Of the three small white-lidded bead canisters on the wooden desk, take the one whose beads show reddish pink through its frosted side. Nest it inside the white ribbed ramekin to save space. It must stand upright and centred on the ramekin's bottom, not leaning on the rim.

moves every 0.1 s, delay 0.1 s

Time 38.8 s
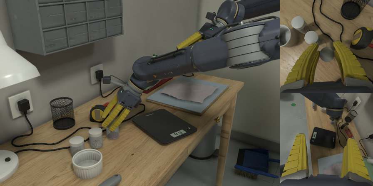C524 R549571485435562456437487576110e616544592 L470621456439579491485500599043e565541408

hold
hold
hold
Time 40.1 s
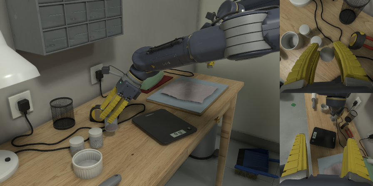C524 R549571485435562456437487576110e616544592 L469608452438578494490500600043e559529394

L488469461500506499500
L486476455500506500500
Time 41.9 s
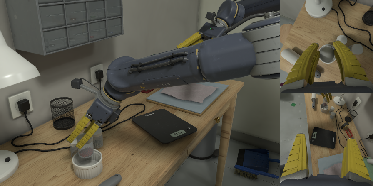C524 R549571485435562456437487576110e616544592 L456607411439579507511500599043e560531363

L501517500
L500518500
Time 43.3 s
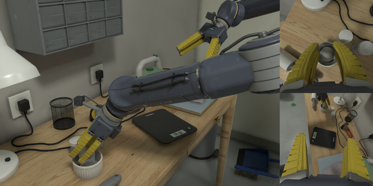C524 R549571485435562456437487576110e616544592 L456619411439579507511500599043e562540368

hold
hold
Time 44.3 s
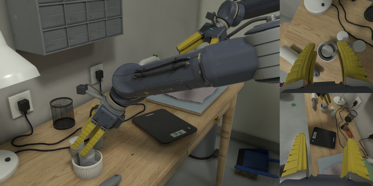C524 R549571485435562456437487576110e616544592 L460607410438579507511500599065e561529358

L519472499
L517478499
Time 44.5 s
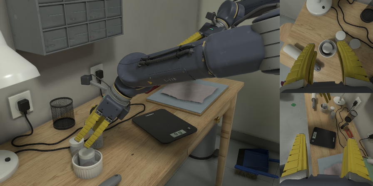C524 R549571485435562456437487576110e616544592 L465601410438578507511500599065e561524352

L513484499
L509490499
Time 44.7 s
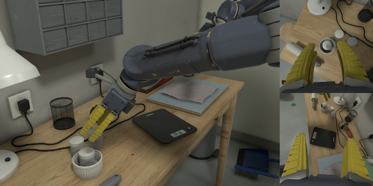C524 R549571485435562456437487576110e616544592 L467597410438579507511500599065e561521349

hold
hold
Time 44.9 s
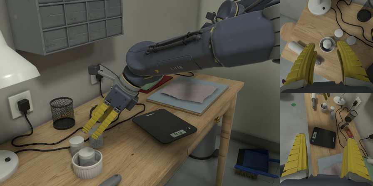C524 R549571485435562456437487576110e616544592 L469596410439579507511500599065e562520348

hold
hold
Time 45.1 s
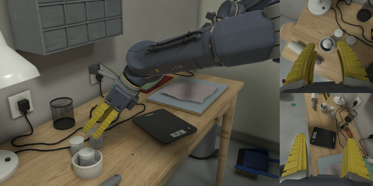C524 R549571485435562456437487576110e616544592 L468596410439579507511500599065e562520348

hold
hold
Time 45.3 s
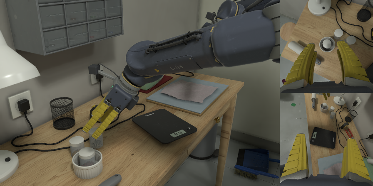C524 R549571485435562456437487576110e616544592 L468596410439579507511500599065e562520348

hold
hold
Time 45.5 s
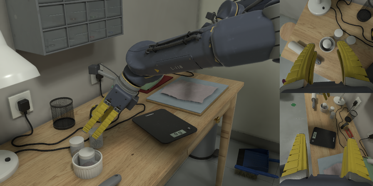C524 R549571485435562456437487576110e616544592 L468596410439579507511500599065e562520348

hold
hold
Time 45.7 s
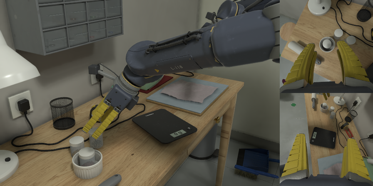C524 R549571485435562456437487576110e616544592 L468596410439579507511500599065e562520348

done
